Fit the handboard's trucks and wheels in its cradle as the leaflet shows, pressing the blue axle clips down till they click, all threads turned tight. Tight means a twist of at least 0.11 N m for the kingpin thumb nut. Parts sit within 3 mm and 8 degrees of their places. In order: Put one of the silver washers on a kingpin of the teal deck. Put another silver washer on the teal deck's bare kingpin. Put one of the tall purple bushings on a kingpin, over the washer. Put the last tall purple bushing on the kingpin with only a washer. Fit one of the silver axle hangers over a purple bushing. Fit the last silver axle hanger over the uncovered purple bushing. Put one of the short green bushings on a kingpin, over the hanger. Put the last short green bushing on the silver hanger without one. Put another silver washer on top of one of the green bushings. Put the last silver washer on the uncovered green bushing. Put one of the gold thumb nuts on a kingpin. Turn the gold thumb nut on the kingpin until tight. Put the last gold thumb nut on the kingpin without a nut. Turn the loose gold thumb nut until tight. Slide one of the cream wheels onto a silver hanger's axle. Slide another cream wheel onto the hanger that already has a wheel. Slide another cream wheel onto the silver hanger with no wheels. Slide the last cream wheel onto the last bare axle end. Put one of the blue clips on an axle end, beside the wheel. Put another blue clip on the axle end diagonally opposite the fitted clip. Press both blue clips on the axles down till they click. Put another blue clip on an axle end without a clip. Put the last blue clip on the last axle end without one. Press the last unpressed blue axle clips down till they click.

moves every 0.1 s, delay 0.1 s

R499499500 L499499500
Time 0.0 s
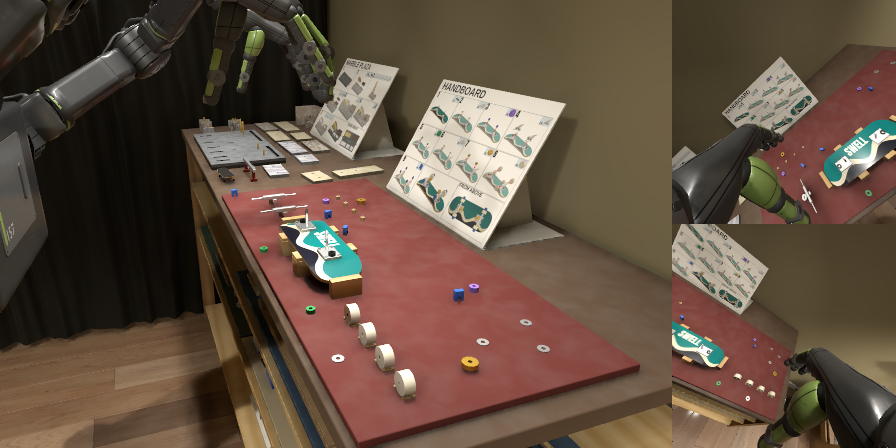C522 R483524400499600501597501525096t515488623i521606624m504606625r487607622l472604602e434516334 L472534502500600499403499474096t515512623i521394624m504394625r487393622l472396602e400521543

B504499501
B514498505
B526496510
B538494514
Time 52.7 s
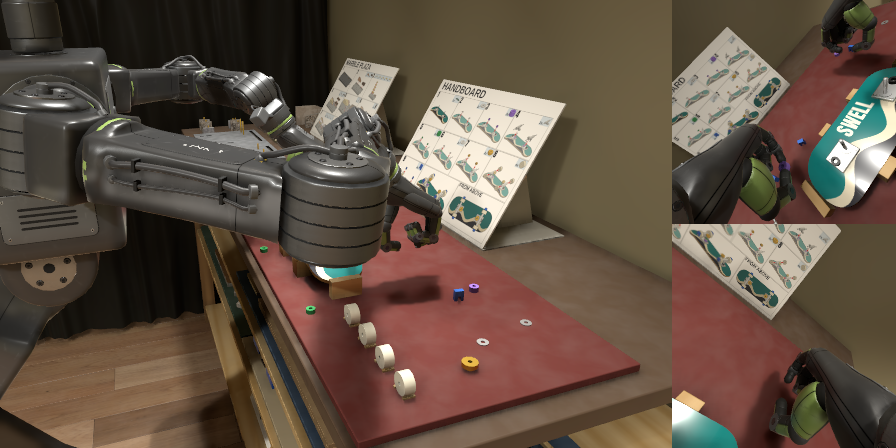C522 R534595446498600499595502531012t518527606i518566607m506543574r490540566l479539560e500543362 L487586503500600500400500497002t518466606i519441608m507456564r490459558l478459552e418539564

R545511485501512499500 L493486453500498500500e541493480
R538510487500510499500 L493494461500498500500
R527508491500507499500 L495501473
R514510495500504499500 L497509486
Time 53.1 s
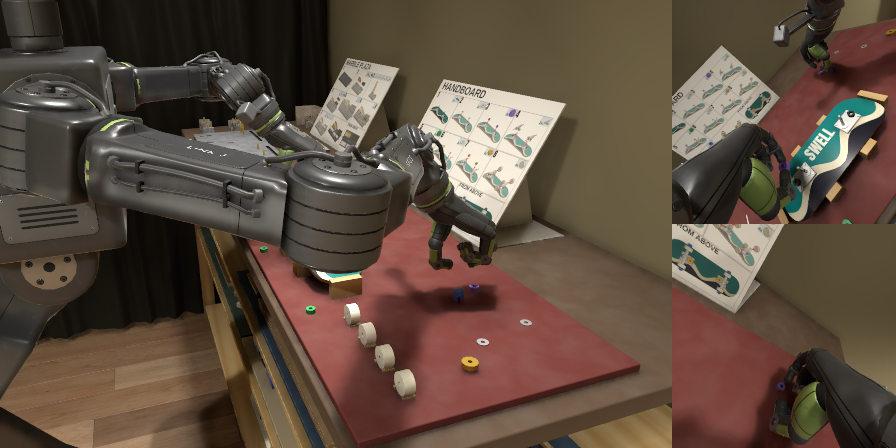C522 R551600440498600500599502517012t518527606i518566607m506543574r490540566l479539560e500545364 L486583486500600500400500494002t518466606i519441608m507456564r490459558l478459552e433537556

R505508499500502499500 L498510496
L498505500
R499499500
R499499500
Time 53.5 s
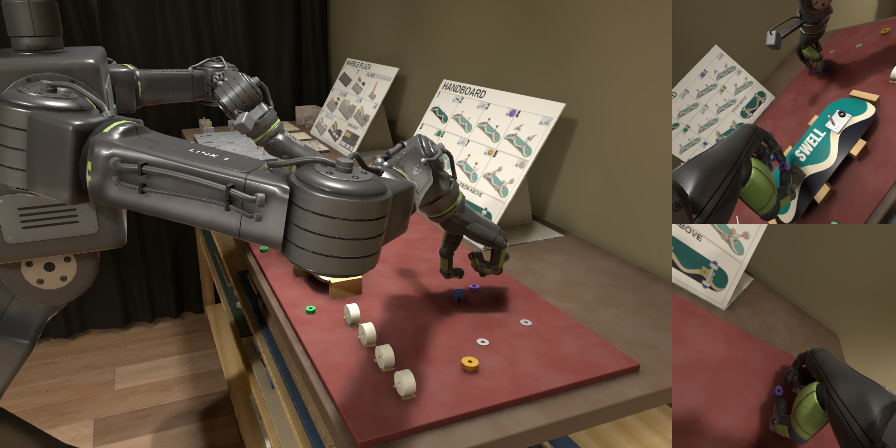C522 R553602440499600500599501515012t518527606i518566607m506543574r490540566l479539560e500546365 L485586485500600500400500494002t518466606i519441608m507456564r490459558l478459552e434539555

hold
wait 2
R499498501 L499499501
hold
R499498501
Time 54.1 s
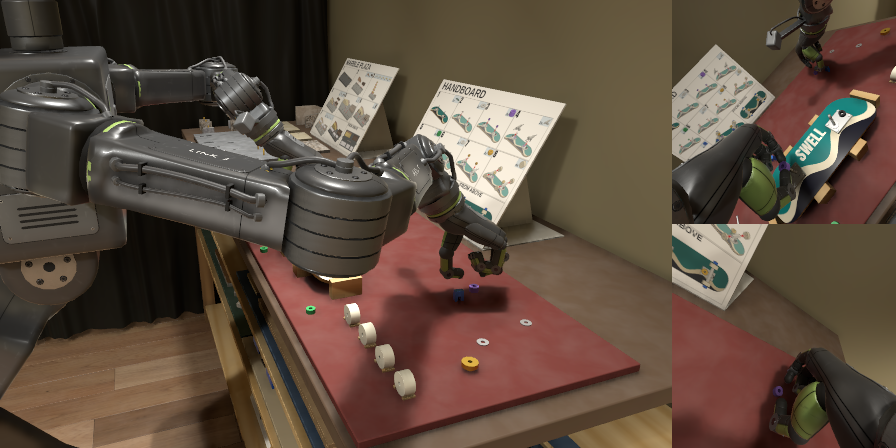C522 R553602440499600500599501515012t518527606i518566607m506543574r490540566l479539560e500547365 L485586485500600500400500494002t518466606i519441608m507456564r490459558l478459552e433539556

hold
R499499500
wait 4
L501503502500499500500
L503507504
L503508504
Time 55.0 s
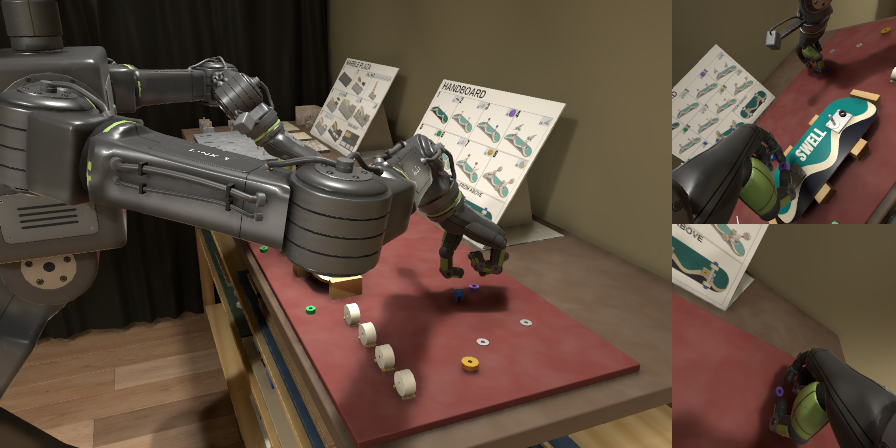C522 R553602441499600500599501515012t518527606i518566607m506543574r490540566l479539560e500547365 L486587485499600500400499494002t518466606i519441608m507456564r490459558l478459552e433540556

L501505503
L499503501
L499502500
L499501499
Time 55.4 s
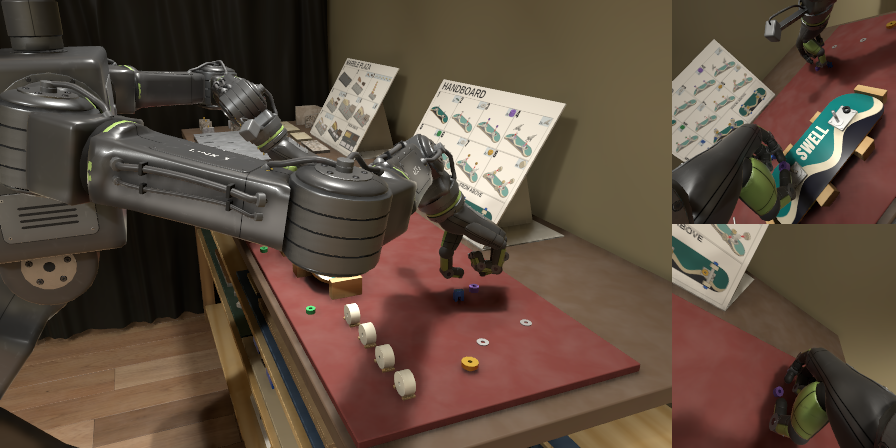C522 R553602441499600500599501515012t518527606i518566607m506543574r490540566l479539560e500547365 L487589487499600500400499494002t518466606i519441608m507456564r490459558l478459552e433542556

hold
hold
hold
R501505500 L498503500
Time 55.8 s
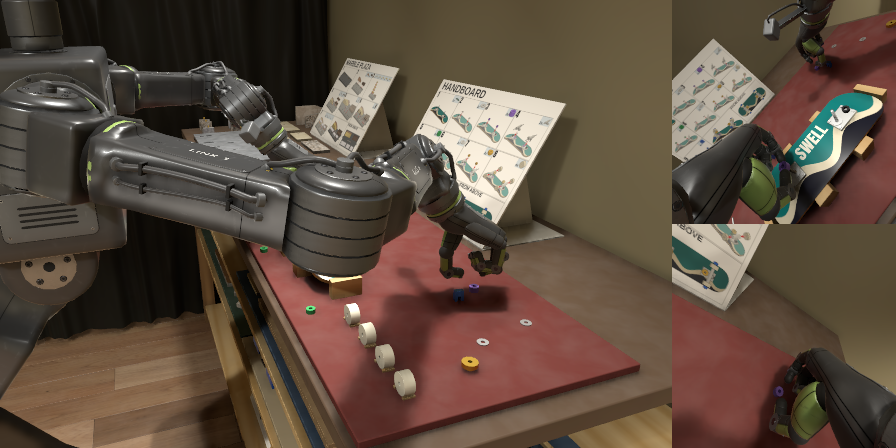C522 R553602441499600500599501515012t518527606i518566607m506543574r490540566l479539560e500547365 L487590486499600500400500494002t518466606i519441608m507456564r490459558l478459552e433542556

R504511500 L498508500
R503513500 L499512500
R501511500t500505500i500495500 L500513500
R499507500 L499510500
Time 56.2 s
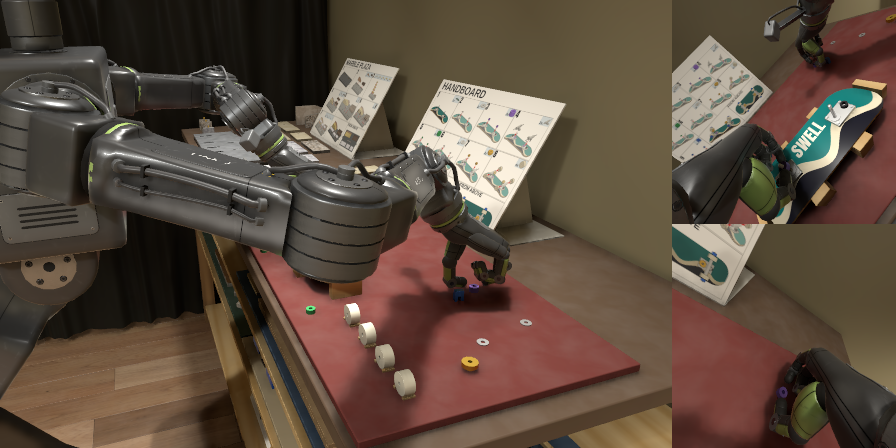C522 R554608440499600500599501515009t518530606i518564608m506543574r490540566l479539560e500549366 L486595486499600500400499494002t518466606i519441608m507456564r490459558l478459552e432545556

Ri500495500 L499506500t500499500r500499500
R499500500t500502500i501495500 L499503500i500501499r500499500
Ri501495500 Lt500501500i500499500r500501500
Rt500502500i501495500 Lt500503500i500497500r500501500
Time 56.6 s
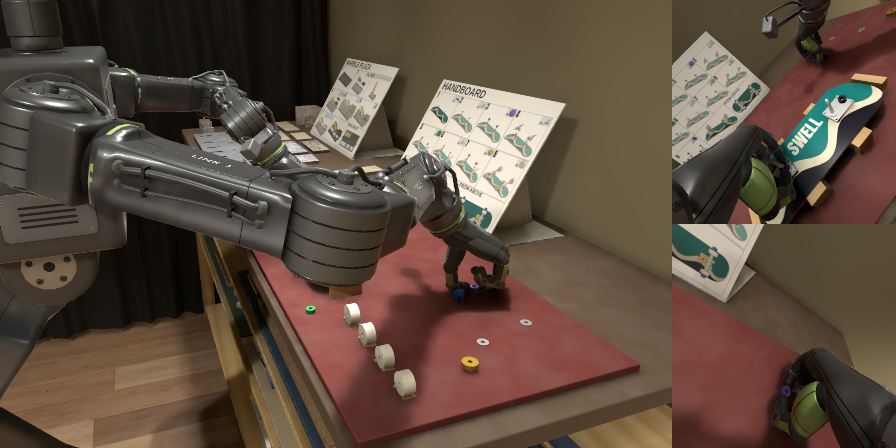C522 R554608440499600500599501515004t518532607i518559608m506543574r490540566l479539560e500550366 L486597486499600500400499494003t518467606i518441608m507456564r490458558l478459552e432546556

Rt500499499i500499499 Lt500504501i500496500
Rt500502498i500498498m500500498r500500497l500500498
Rm500500497 Lt500501500i499497500m500501503r500500502l500501502
Rt500504499i500497499m500500497r500500497l501500497 Lm500500506r500502503l500502503
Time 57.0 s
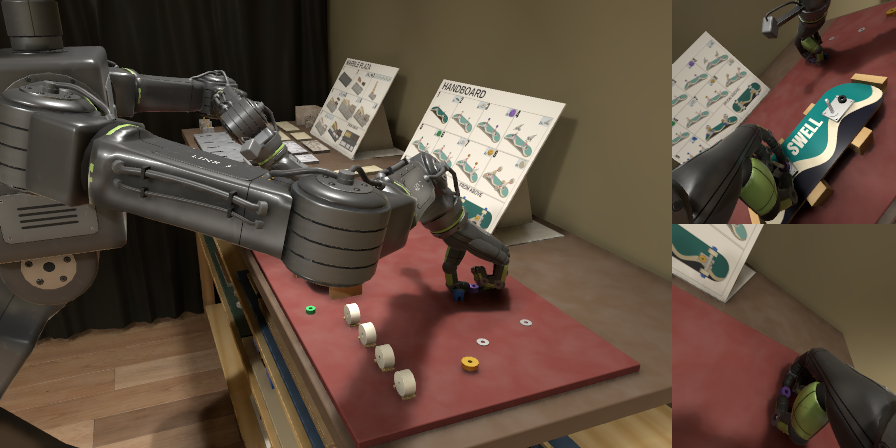C522 R554609440499600500599501515003t517533606i518559607m506543572r490540564l479539558e500550366 L487597486499600500400499494009t518470607i518437608m507456565r490459558l478459553e432546556

Rm500500497r500500497l501500497 Lm500501507r500501506l500501502
Ri501496499m500500497r500500497 Lm500500506l501502503
Rt501503499m500500497r500500497l500500498 Lm500500504l501501503
Rm500500497r500500497l500501498 Lr500500502l501501503
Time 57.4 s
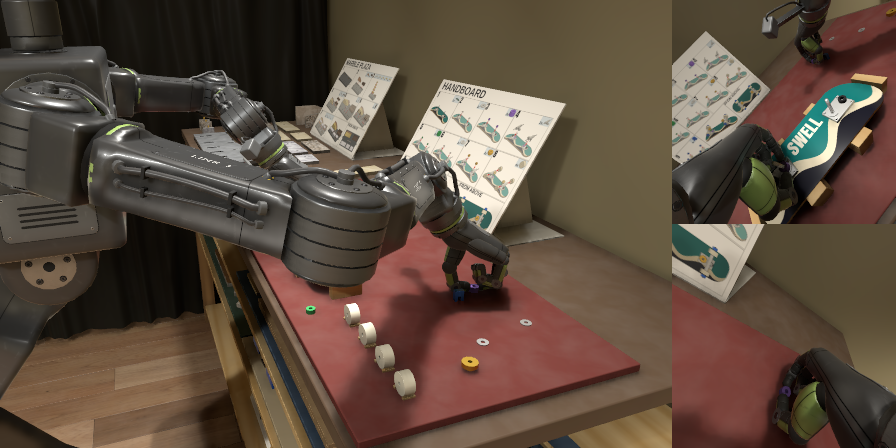C522 R554608440499600500599501515002t518533606i519558608m506544568r490540560l479539555e500550366 L486597486499600500400499494009t518470606i518435608m507457573r490460564l479461557e432546556

Lr500500502
Rm500500497r500501498l500501498 Ll500500502
Lm500500501
hold
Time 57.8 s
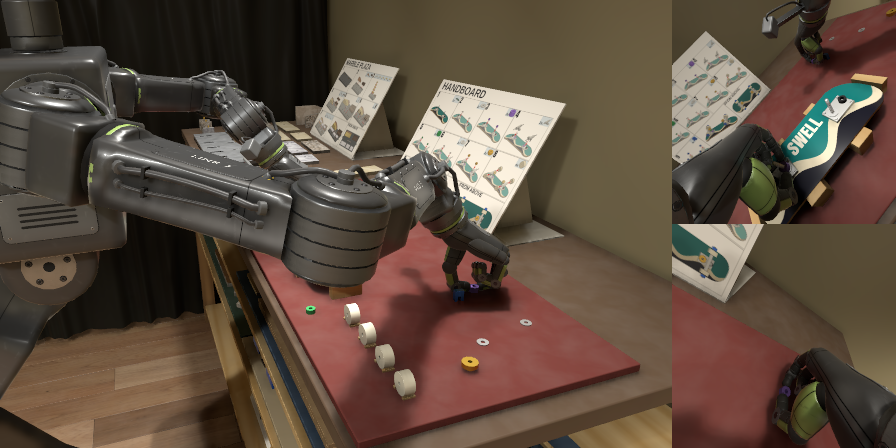C522 R554608440499600500599501515002t518533606i519558608m506544565r490541558l479540552e500550366 L486597486499600500400499494009t518470606i518435608m507457574r490460566l479461559e432546556

Rm500501499r499502499l500501499
R498498500 L499498500t500501500
R498494500 L499490500
R498489500 L499480500e503485500
R495484501e502492500 L498473500
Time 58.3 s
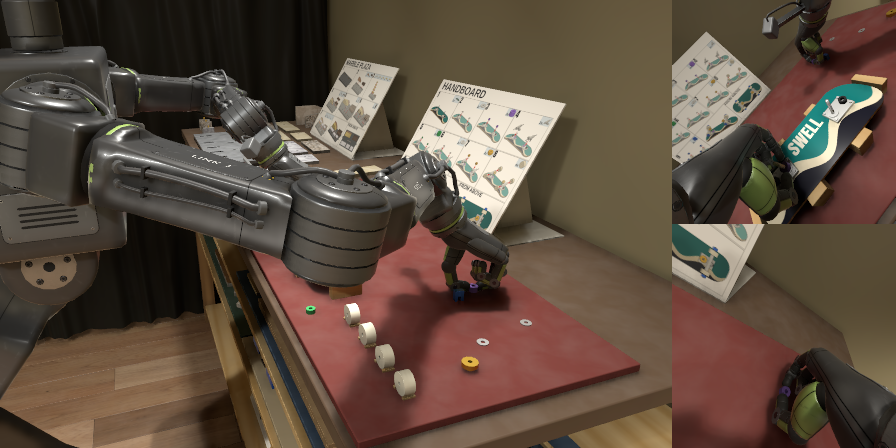C522 R554607441499600500599501515003t518533606i519558608m506544564r490542557l478541552e500549366 L487593486500600500400500494010t518471606i518435608m507457574r490460566l479461560e432543556

R489482503e502490500 L497471502501501500500
R478482507 L496481511500506500500
R465484511 L493494521500512500500
R456482514 L489502533500519500500
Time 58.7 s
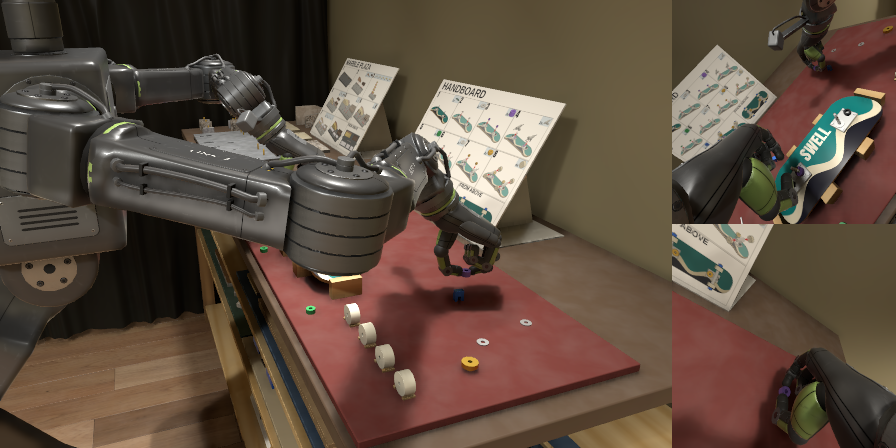C522 R545600443499600500599501515003t518533606i519558608m506544564r490542557l478541552e501546365 L485585491500600500400500502010t518471606i518435608m507457574r490460566l479461560e426538560

R451481516 L486506542500524501500
R450481516e504494512 L486507546500525501500
R450480516e506490516 L486506546500526500500
R451480515 L487506545499526500500
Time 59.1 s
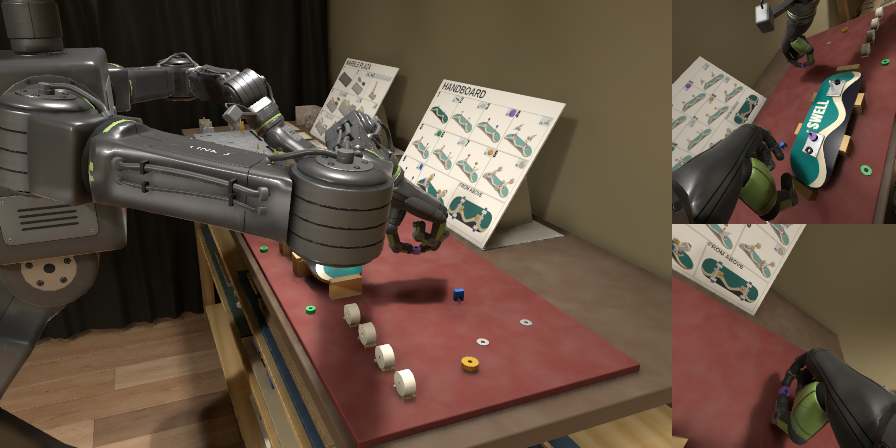C522 R524591450500600500599500515003t518533606i519558608m506544564r490542557l478541552e502543369 L479588510499600500408499538010t518471606i518435608m507457574r490460566l479461560e401538569

R451482515 L487506545500526500500
R451481515 L487505545500527499500
R453483515e505488533 L486507545500527500500
R460490512e504478530 L486506544500527500500
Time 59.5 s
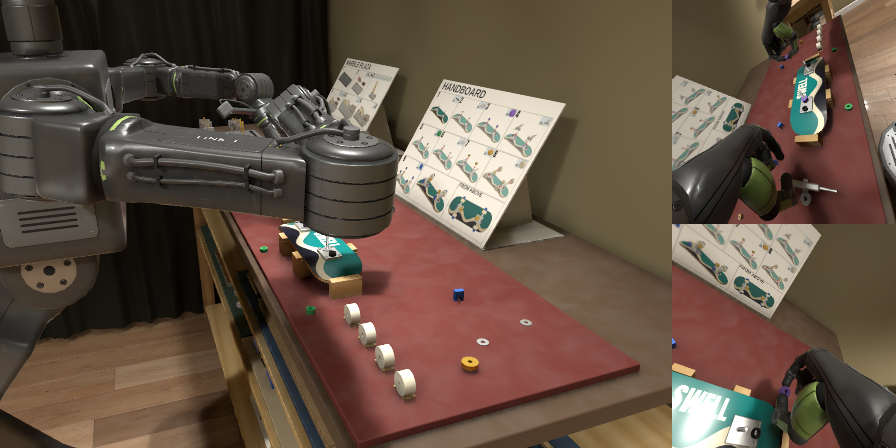C522 R504584457500600500599500515003t518533606i519558608m506544564r490542557l478541552e504540380 L473591530500600500429500570010t518471606i518435608m507457574r490460566l479461560e387538570

R469498509e502476525 L487506542500526500500
R480507504e501486516 L487506538500524500500
R492509501e500493507 L490503531500520500500
R498508499500500501500 L494507519500514500500
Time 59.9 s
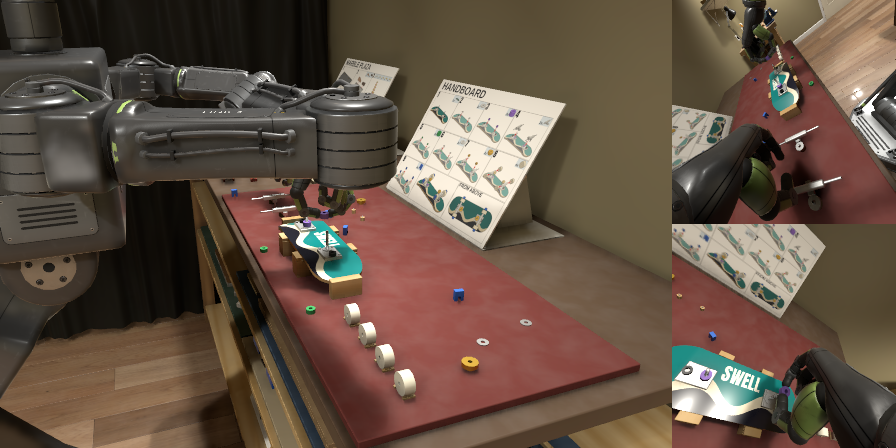C522 R495586459500600500599500515003t518533606i519558608m506544564r490542557l478541552e505533387 L468593547500600499456501590010t518471606i518435608m507457574r490460566l479461560e387539570

L497509509501507500500
L498506503501503500500
hold
L499499499
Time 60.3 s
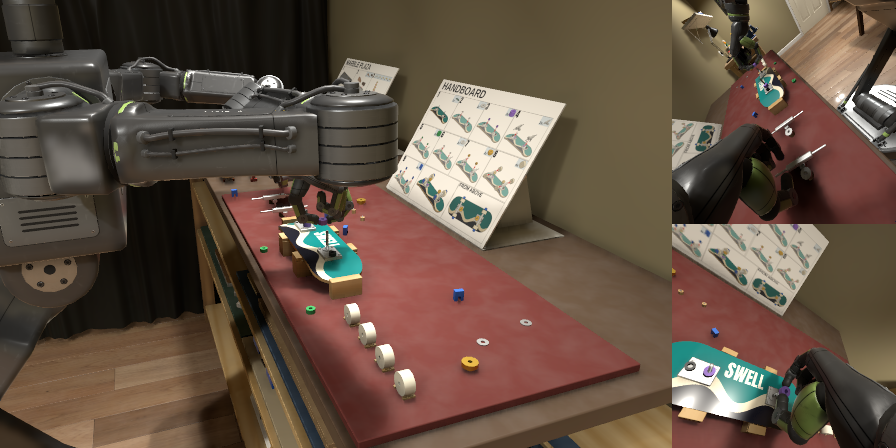C522 R495586459499600500599501515003t518533606i519558608m506544564r490542557l478541552e505533387 L467596549501600499462501593010t518471606i518435608m507457574r490460566l479461560e388540570

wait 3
R499499498
R500500497 L500498498
hold
hold
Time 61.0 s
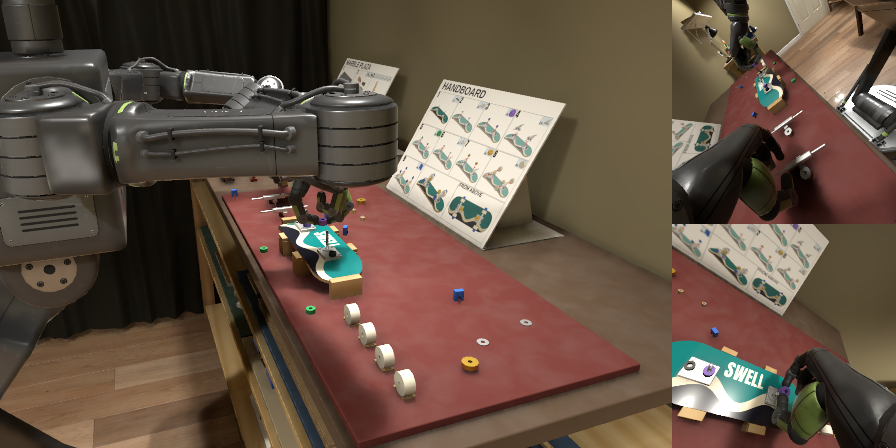C522 R495587459499600500599501515003t518533606i519558608m506544564r490542557l478541552e505533387 L467596549500600499462501593010t518471606i518435608m507457574r490460566l479461560e388540570

hold
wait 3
R502501498
R504504497
R504506496
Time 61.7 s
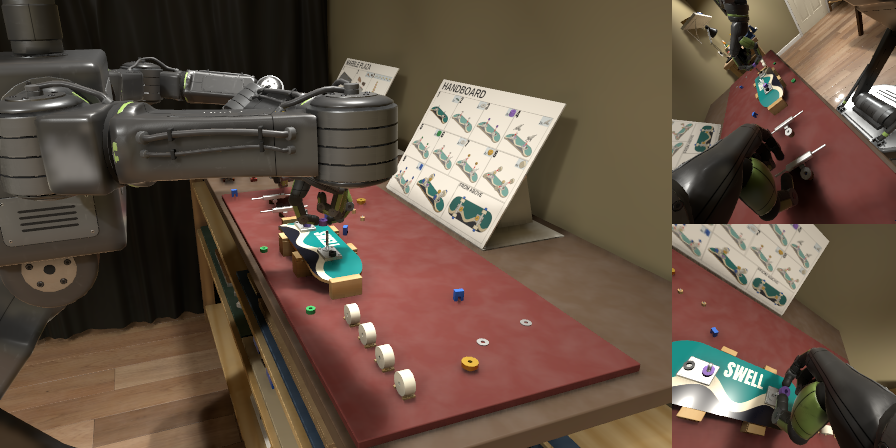C522 R496588459499600500599501515003t518533606i519558608m506544564r490542557l478541552e505534386 L467596549500600499462501593010t518471606i518435608m507457574r490460566l479461560e388540570

R503505497
R501503498
R499502499
hold
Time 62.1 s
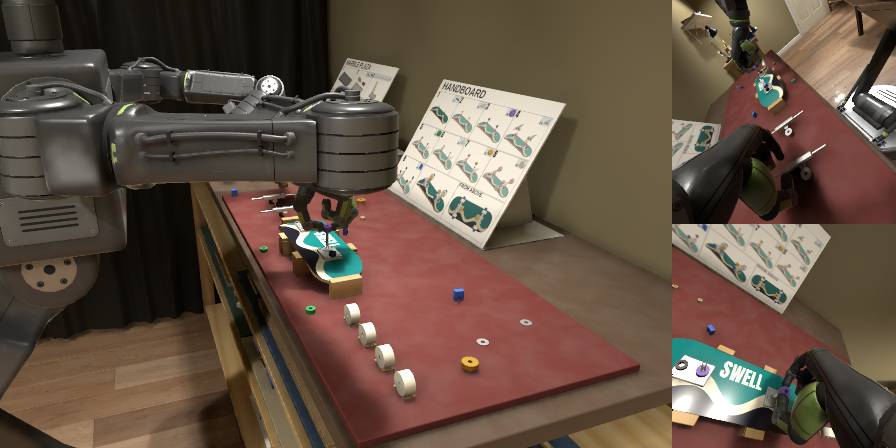C522 R497589458499600500599501515003t518533606i519558608m506544564r490542557l478541552e505535385 L467596549500600499462501593010t518471606i518435608m507457574r490460566l479461560e388540570

hold
hold
R499504499t501504498i501495497 L500505495500501500500
R499509499i501494497m500500499r500501499 L501512491500503500500
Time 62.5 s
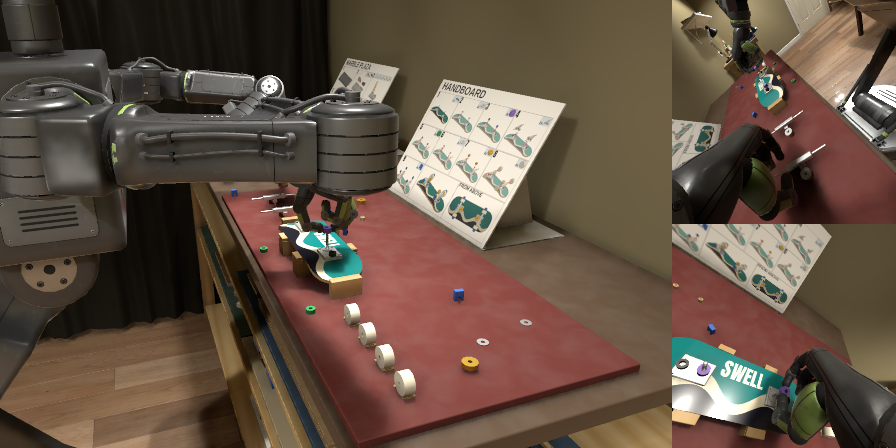C522 R497590458499600500599501515003t518533606i519558608m506544564r490542557l478541552e505536385 L467597549500600499462501593010t518471606i518435608m507457574r490460566l479461560e388540570

R499512499t501505498 L501515493
R500512499l500501499 L500514497t500495500i501505500
R499510499 L499508498
R499507499t500504498i500495498 L499503498i501505500
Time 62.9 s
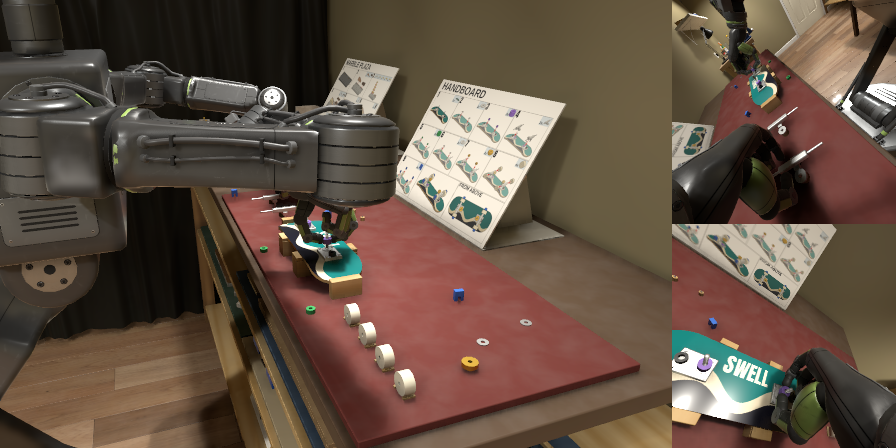C522 R497596458499600500599501515003t518533606i519558608m506544563r490543556l478542551e505539385 L468603547500600499465501593004t518467606i518440608m507457574r490460566l479461560e390542570

Rt500501499i500498499l500499500 Lt500498500i500505500
Rt500499500i500501500l500499501 Li500505500
Rt500496501i500503500 Lt500498500i501505500
Rt500494501i500505500 Lt500501499i500501499
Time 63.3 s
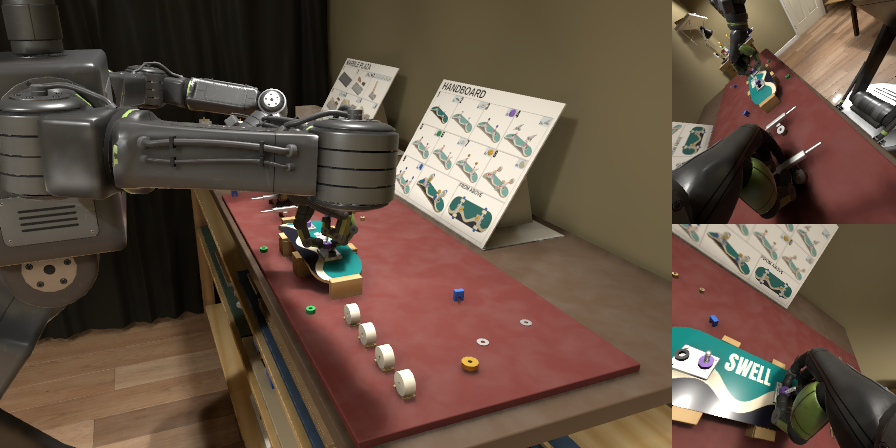C522 R497597458499600500599501515006t518531607i518560608m506544563r490543556l478541552e505540385 L468603547500600499464501593001t518466607i519444609m507457574r490460566l479461560e390542570

Lt500499498i500502497m500500499r500500499l500499499
Rt500499499i500503500m500499504r500498503l501500502 Lt501496497i501504496m500500497r500500497l501500497
Ri499502500m500500506r500499503l501498505 Li501504498l501500497
Rt499501500m500500506r500498506l501499504 Lt500496499i501505499m500500497r500500497l501500497
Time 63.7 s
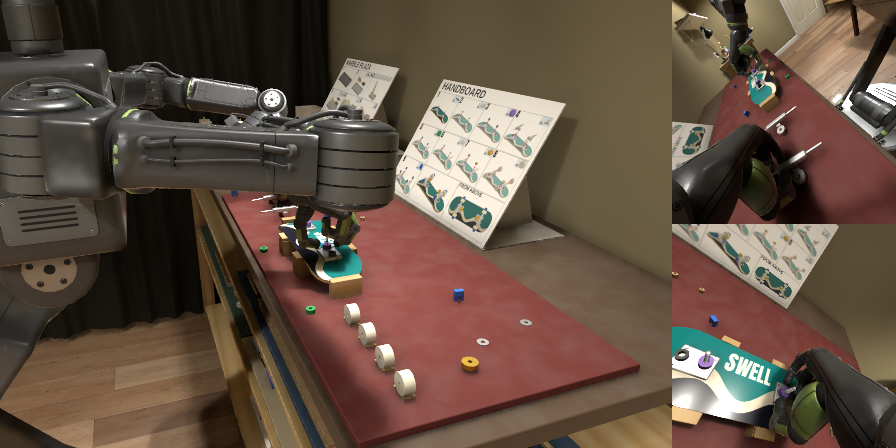C522 R497597458499600500599501515010t518528606i518564608m506544567r490542559l478540554e505540385 L468603547500600499465501593000t518465605i519444607m507457572r491460563l479461557e390542570

Rm500500505l500500503 Lt500496499m500500497r500500497l501500497
Rl500500502 Li501506498m500500497
Rm500500502r500500502 Lt500495498m500500497r499500497l500500498
Rm500500502r500500502l501499502
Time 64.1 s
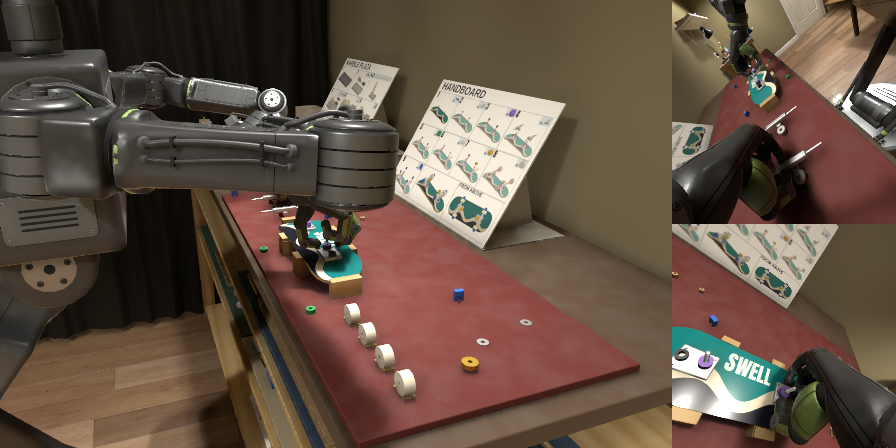C522 R497597458499600500599501515010t517529607i517565608m506544572r490541564l478540558e505540385 L468603547500600499464501593000t518465606i519445608m507456568r490460560l479461554e390542570

Rm500500502r500500502 Lm500500497r500499497l500499498
Rm500500502r500500502
Rl500500501 Lm500500497r500499498
Lr499499499l500499499
R499498498t500499500i500501500 L499498499
R499491498 L499494499m500499498r500499499
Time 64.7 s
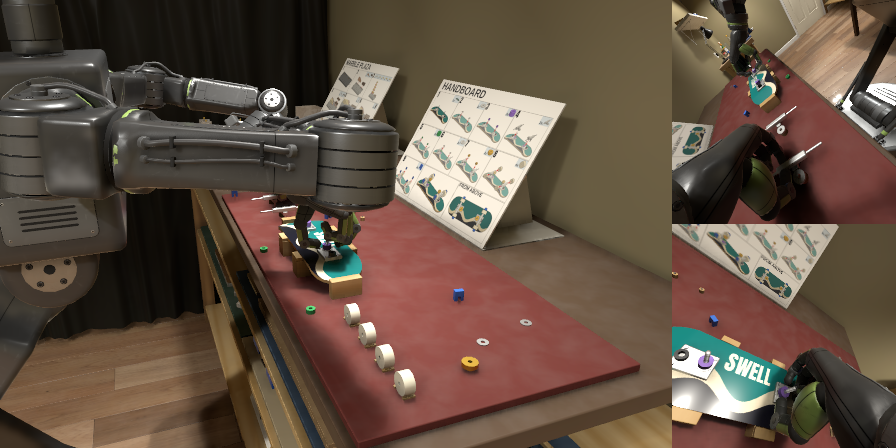C522 R497596458499600500599501515011t517528607i517565608m506544574r490541566l478539559e505540385 L468603547500600499464501593000t518465606i519445608m507456564r490459557l479459552e390542570

R500482499e499486500 L499486499e500492501
R500473499 L499472499m500499499r500499499l500499499e499488501
R501470497 L500460498e499489501
R506479488500497500500 L502455492
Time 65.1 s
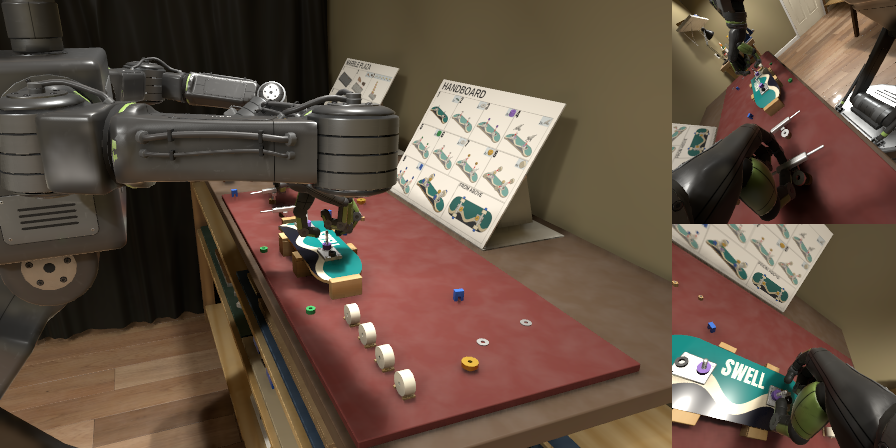C522 R497588458499600500599501515012t517528607i517566608m506544574r490541566l478539559e505533385 L468595547500600499464501593000t518465606i519445608m507455562r490458556l478458551e389539570

R514487478500494500500 L505456484
R522491467500490500500 L510470470500500501500
R528491459500488500500e483494437 L515485457
R531491455500486500500e476496432 L517494449499500501500
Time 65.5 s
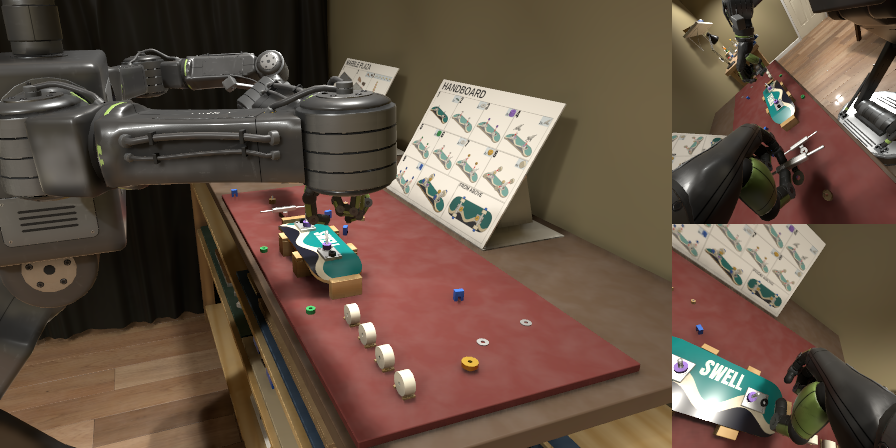C522 R506582446499600499596501528012t517528607i517566608m506544574r490541566l478539559e501531363 L472580535500600499465501594000t518465606i519445608m507455563r490458556l478458551e394536570

R530491455500486500500 L518497447499500501500e530499496
R531490455501486500500e466501443 L519498446498500501500
R530492455501486500500e464501451 L517500447
R531489455500486499500 L518496446499500500500
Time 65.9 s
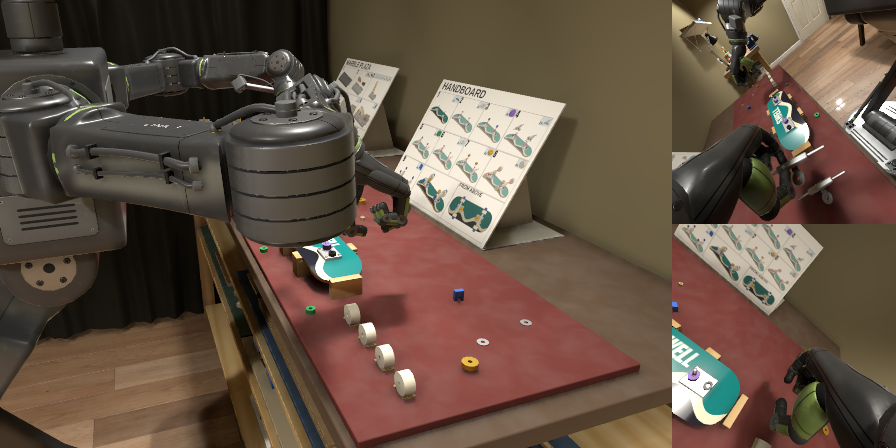C522 R520578427499600500588501547012t517528607i517566608m506544574r490541566l478539559e487531338 L481579513498600497465502593000t518465606i519445608m507455563r490458556l478458551e408535568

R530492456500487500500 L517499445499499501500
R527490462500488500500 L518497446498499501500
R522494468500490500500 L518499446
R514500480500493499500 L519499447498500501500e541497476
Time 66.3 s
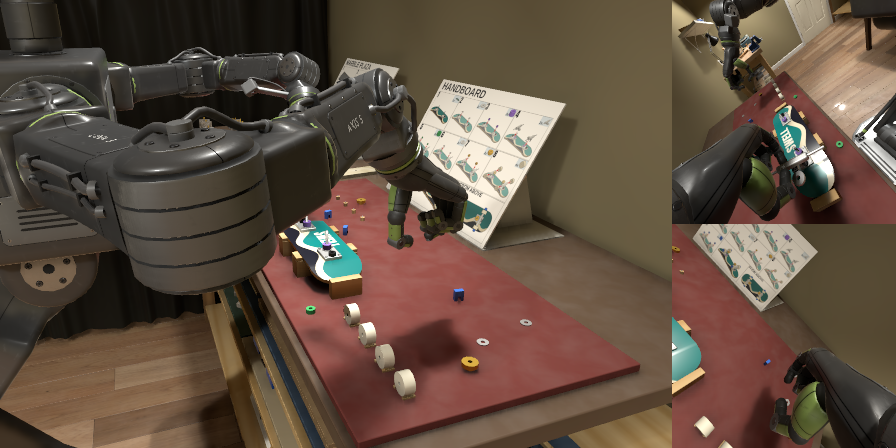C522 R531576411498600500580502561012t517528607i517566608m506544574r490541566l478539559e477532328 L488579492495600496464503593000t518465606i519445608m507455563r490458556l478458551e427536560

R506505490 L518498448e540494473
R501505496 L517497448499500500500e539496470
L516499450499500500500e535498468
L514503458498500500500e529501471
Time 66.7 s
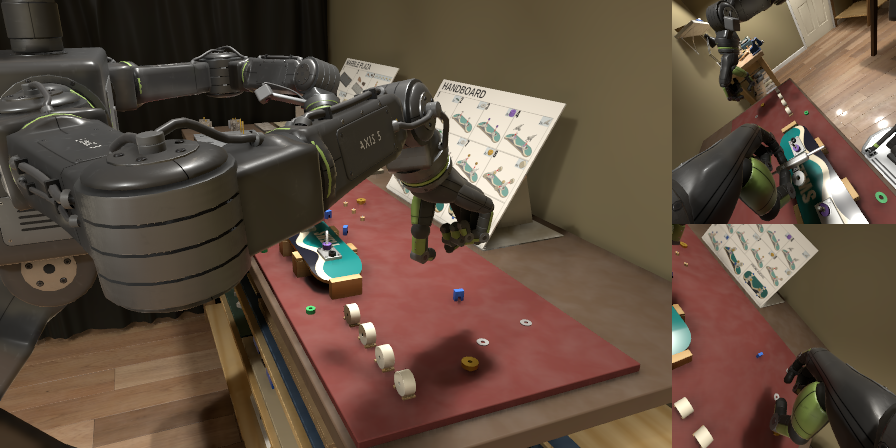C522 R534578407499600500577501564012t517528607i517566608m506544574r490541566l478539560e475533326 L497579469494600494464503593000t518465606i519445608m507455563r490458556l478458551e444534547

L510509467
L505512482
R499498502500499500500 L501512494
L499507500
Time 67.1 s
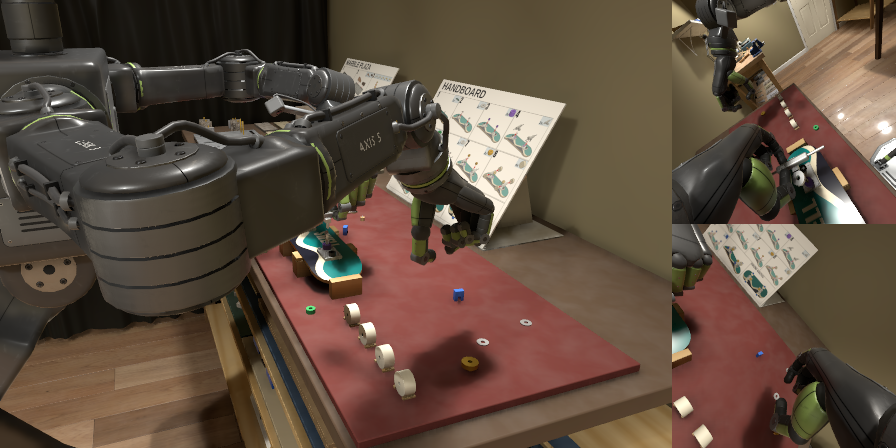C522 R534578407499600500577501564012t517528607i517566608m506544574r490541566l478539560e476533327 L501583457493600493464504593000t518465606i519445608m507455563r490458556l478458551e449536541

hold
R498499500
L499499500
hold
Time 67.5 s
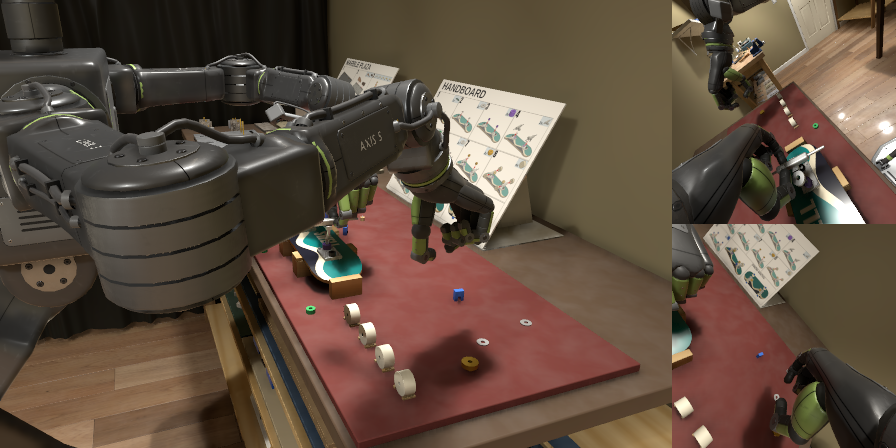C522 R534578407499600500576501565012t517528607i517566608m506544574r490541566l478539559e475533326 L501584457494600493464504593000t518465606i519445608m507455563r490458556l478458551e450537541

Lt502495498i501506496r500499500
R498499502 L498499502
R498498503 L498500503
hold
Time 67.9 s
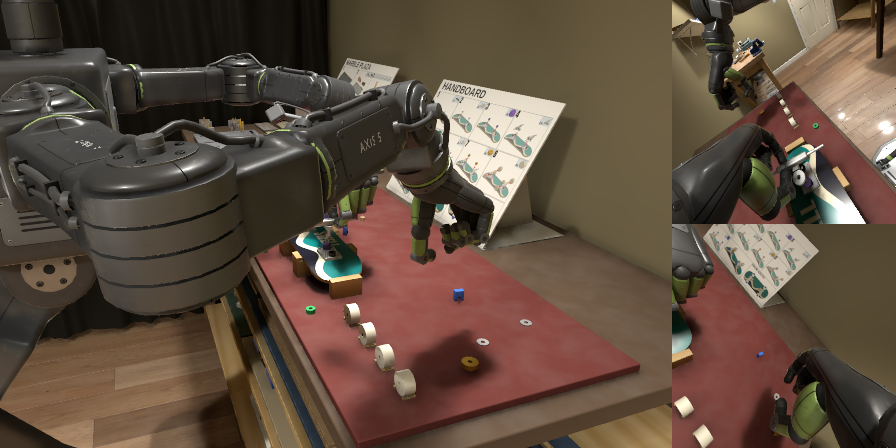C522 R534578407499600500576501564012t517528607i517566608m506544574r490541566l478539560e476533327 L501585457494600493464504593001t519466606i520445608m507455563r490457556l478458551e449537541

hold
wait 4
L500500500
L501502499501501501500
L502504498
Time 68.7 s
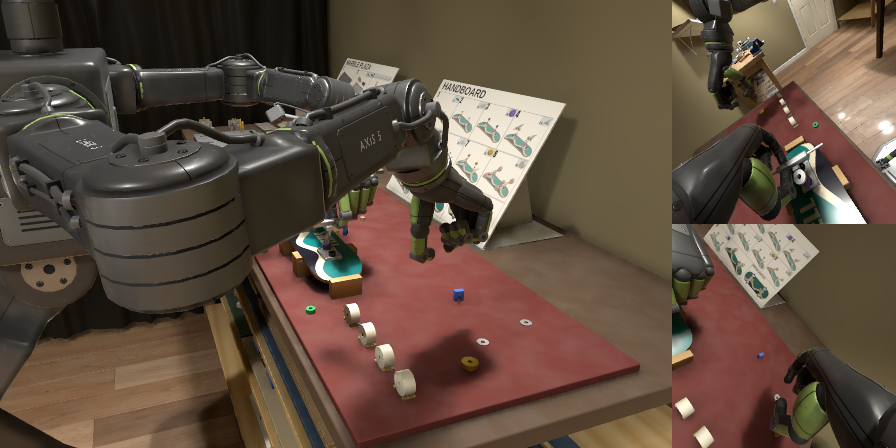C522 R534577407499600500576501565012t517528607i517566608m506544574r490541566l478539560e476533327 L502586457493600494465503594001t519466606i520445608m507455563r490457556l478458551e450537540

L502504498501501500500
L501503499
L501502500
L500502500
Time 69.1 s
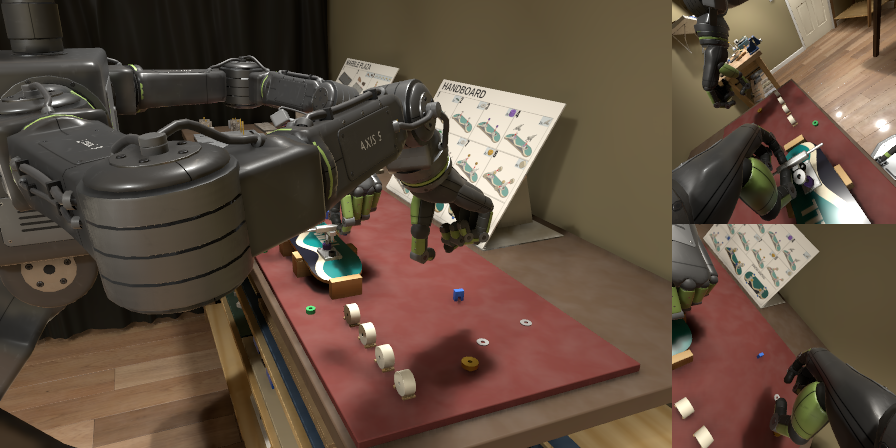C522 R534578407499600500576501564012t517528607i517566608m506544574r490541566l478539560e476533327 L503587456493600494465503594001t519466606i520445608m507455563r490457556l478458551e451538539

L498502500
L498502501
L498502501
hold
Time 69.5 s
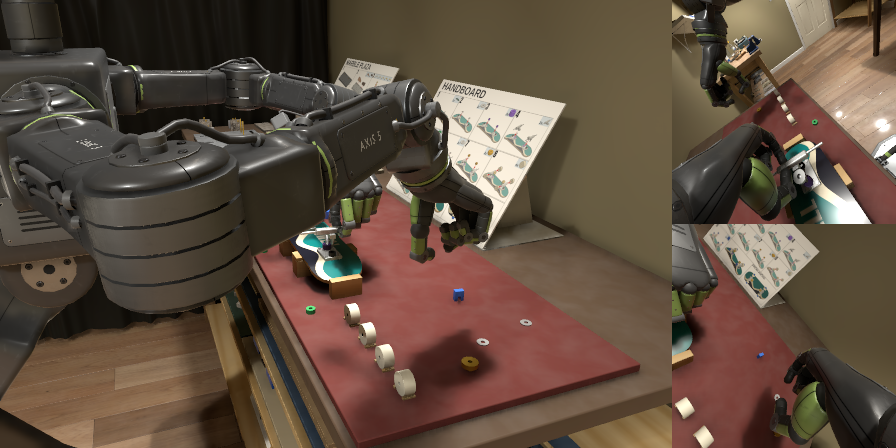C522 R534577407499600500576501565012t517528607i517566608m506544574r490541566l478539559e476533327 L503589456493600495465503594000t519466606i520445608m507455563r490457556l478458551e451539539

L498500500
hold
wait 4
L499504501
L499509500
